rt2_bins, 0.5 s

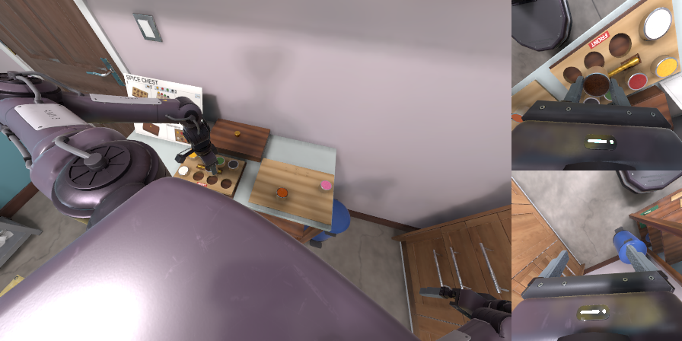R 394 -429 104, 0 0 -100, 0 100 0, 110. L 283 445 109, 0 0 -100, 23 97 0, 49. Base. Head 40 58. Camera 106 45 726, 40 33 -85, 64 -77 0

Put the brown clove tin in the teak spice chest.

0 128 128 128 128 128 128 0 94 173 108 128 128 128 161 128 128 128 128 128
